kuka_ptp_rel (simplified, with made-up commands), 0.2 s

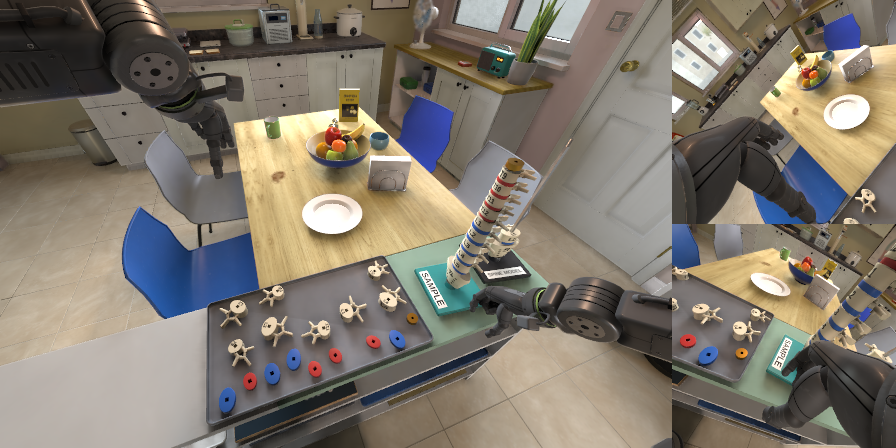R joints 67 101 -101 128 59 -29 45, 350 -351 130, -10 24 -96, 99 2 -10, 29, tips 13 10 105, 13 68 105, 5 37 62, -8 34 56, -18 33 50. L joints 132 35 -115 101 90 -67 65, 555 119 435, 0 0 -100, -100 0 0, 81, tips 13 10 103, 18 -89 104, 3 -90 105, -11 -90 102, -24 -88 86. Torso joints 739. Base. Head -8 44. Camera 134 -13 663, 71 -10 -70, -14 -99 0

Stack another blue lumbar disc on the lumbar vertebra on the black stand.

R: PTP_REL {A1 -1.74, A2 -6.14, A3 -0.59, A4 3.41, A5 -6.13, A6 -1.01, A7 2.65}
R: GRIP(29.7)
